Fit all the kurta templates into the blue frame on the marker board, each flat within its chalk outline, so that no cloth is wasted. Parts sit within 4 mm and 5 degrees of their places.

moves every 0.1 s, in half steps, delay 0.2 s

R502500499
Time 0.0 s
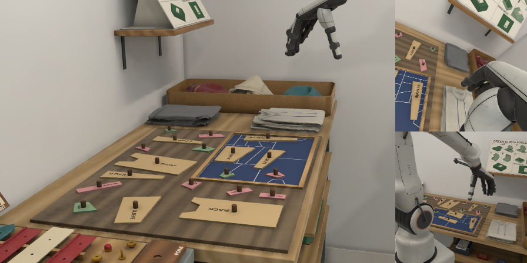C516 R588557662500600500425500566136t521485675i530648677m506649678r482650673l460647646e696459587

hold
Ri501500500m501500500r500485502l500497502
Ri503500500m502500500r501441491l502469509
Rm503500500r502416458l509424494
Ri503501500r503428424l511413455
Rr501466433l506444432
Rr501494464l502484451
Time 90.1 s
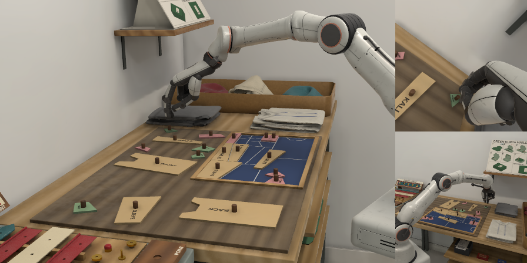C516 R487610686495600502405495530005t533604647i529631680m506628682r486557594l470556585e595537605

Ri501505500m500512497
Ri501505499m500511497
Ri501507499
R501498498i500507499
Ri500504499
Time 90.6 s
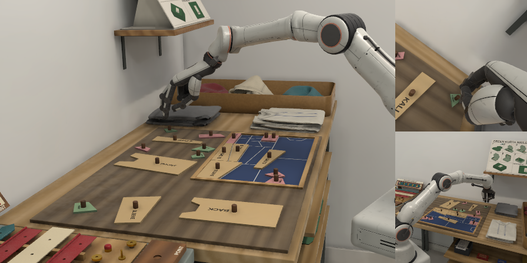C516 R487610686495600502405495530018t533604647i530638679m506647678r486557594l470556585e595537605

Ri500505499
hold
hold
R502514499498498501500
R502530501496498499500i500499501
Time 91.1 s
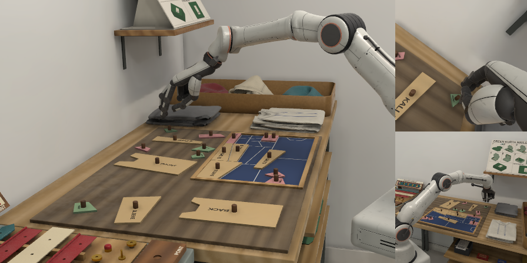C516 R487610686495600502405495530023t533604647i530647677m506649678r486557594l470556585e595537605

R502534501
R502526499i499500500
R501520498i500501500
R502520499i500503499
R502514499
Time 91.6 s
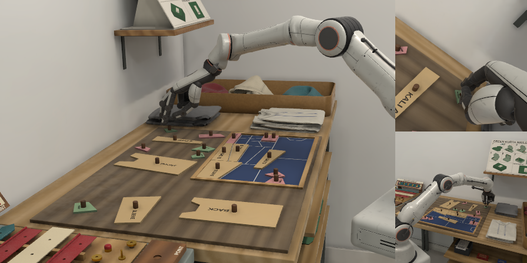C516 R487617686496600500405496529022t533604647i530646678m506649678r486557594l470556585e594539607

R502508499
R505502497
R509500496
R517496494
R525496491499500498500
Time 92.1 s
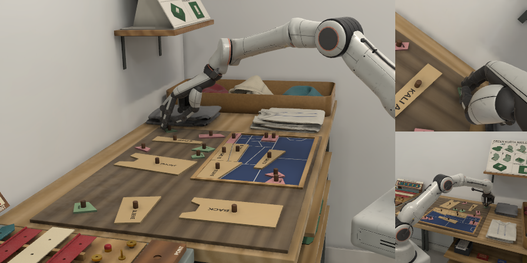C516 R488620686496600500405496530024t533604647i530649677m506649678r486557594l470556585e594539607

R534494489499500496500
R540494487498500494500
R542494487
R538496488497500497500
R529496490497500497500
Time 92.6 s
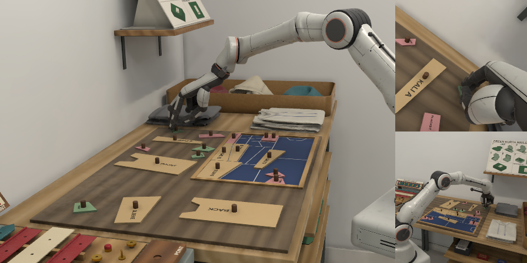C516 R496620683498600499404498530024t533604647i530649677m506649678r486557594l470556585e598534604

R517498494499498496500
R505496497
R500492500
R498482501
R498476499
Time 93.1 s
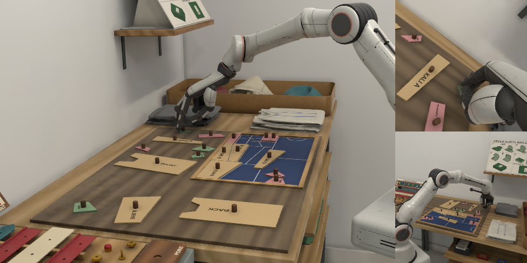C516 R501619682500600498404500529024t533604647i530649677m506649678r486557594l470556585e601530602

R498468499
R500468500
R502478499
hold
hold
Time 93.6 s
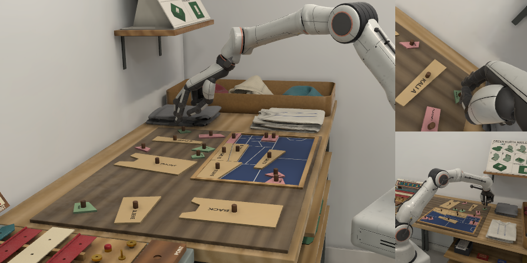C516 R500613682500600498404501529024t533604647i530649677m506649678r486557594l470556585e601530602

hold
R489484488500504500500t489442530i504493501m503494500
R474470474500506500500i504487501m503489500
R447472448502510501500i503487500m502488500
R428488430504516501500i501489500m501488500
R412496416504518499500i500488500m500488500
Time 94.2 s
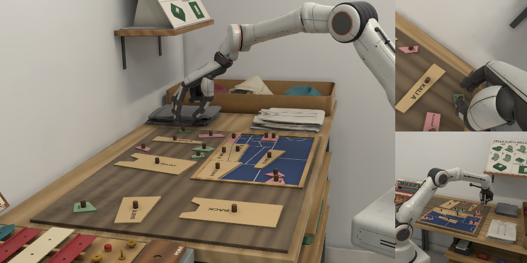C516 R497609679500600498405501531058t524563672i533641678m508643678r486557594l470556585e600529600

R407496413502518499500i500487500m500488500
R409504414500518500500i500488500m500488500
R410508416501518502500i500488500m500488500
R413514419501518502500i500488500m500488500
R418516422501516502500i500488500m500488500
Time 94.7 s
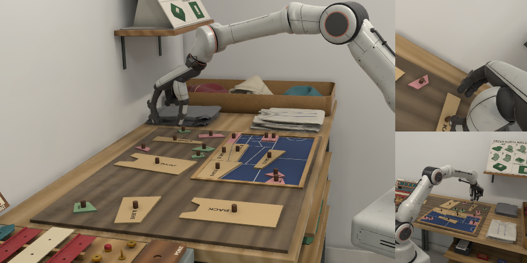C516 R475608658501600499411501546055t522546677i534621678m509624678r486557594l470556585e591529590

R437514440501512502500i500488500m500488500
R464510466501508502500i500488500m500488500
R486504487501504502500i500488500m500488500
Ri500488500m500488500
Ri500489500m500488500
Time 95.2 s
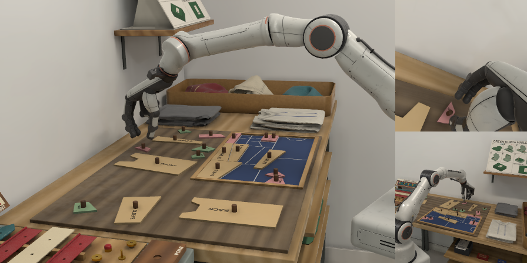C516 R456613641500600500418501558036t522546677i534602678m509605678r486557594l470556585e580536584

Ri500494500m500494500
Ri500496500m500495500
Rt500502499m500499499
Rt500506498i500497499m500497499r500500498l500500498
R504496501t500499500i500500499m500498500r500500499l500499500
Ri500501500r500500501
